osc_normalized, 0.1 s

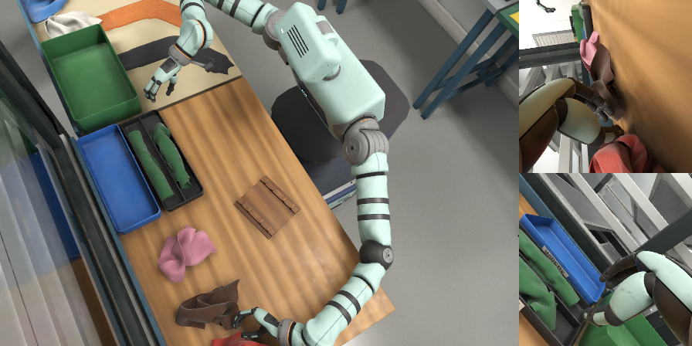R 589 -175 962, 33 7 -94, 92 21 34, 42, tips 13 12 105, 18 67 105, 4 66 106. L 677 489 827, 78 -5 -63, -7 98 -16, 16, tips 13 -26 104, 18 -53 105, 4 -54 105. Base. Camera 741 506 1938, -27 -31 -91, -87 49 8

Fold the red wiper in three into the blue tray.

[0.000, 0.000, 0.000, 0.000, 0.000, 0.000, -0.03, 0.000, 0.000, 0.000, 0.000, 0.000, 0.000, 0.000, 0.000, 0.000, 0.022, 0.000, -0.005, 0.000, 0.000, 0.000, 0.55, 0.000, 0.000, 0.000, 0.000, 0.000, 0.000, 0.000, 0.000, 0.000, 0.000, 0.000, 0.000]
